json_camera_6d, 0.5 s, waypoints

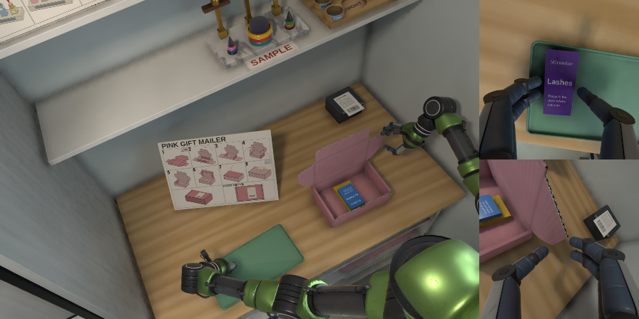R 538 -71 1457, -42 10 90, 2 -99 12, 32, tips 0 -25 145, 12 24 147, -12 24 146. L -66 415 1410, 6 43 90, 84 -51 19, 55, tips 0 37 145, 12 -35 147, -12 -36 147. Base. Camera 1411, -14 -54 -83
{"right": {"position": [0.538, -0.071, 1.457], "rotation": [-0.906, -0.065, -0.418, 0.018, -0.993, 0.115], "gripper": 0.032, "thumb": [0.000, -0.025, 0.145], "index": [0.012, 0.024, 0.147], "middle": [-0.012, 0.024, 0.146]}, "left": {"position": [-0.066, 0.415, 1.410], "rotation": [-0.546, -0.740, 0.392, 0.836, -0.514, 0.194], "gripper": 0.055, "thumb": [0.000, 0.037, 0.145], "index": [0.012, -0.035, 0.147], "middle": [-0.012, -0.036, 0.147]}, "base": [0.000, 0.000, 0.000]}

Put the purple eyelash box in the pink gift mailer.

{"right": {"position": [0.538, -0.071, 1.457], "rotation": [-0.906, -0.066, -0.418, 0.019, -0.993, 0.116], "gripper": 0.032, "thumb": [0.000, -0.025, 0.145], "index": [0.012, 0.024, 0.146], "middle": [-0.012, 0.023, 0.146]}, "left": {"position": [-0.065, 0.419, 1.417], "rotation": [-0.554, -0.735, 0.391, 0.831, -0.520, 0.198], "gripper": 0.055, "thumb": [0.000, 0.037, 0.145], "index": [0.012, -0.036, 0.147], "middle": [-0.012, -0.036, 0.147]}, "base": [0.000, 0.000, -0.001]}
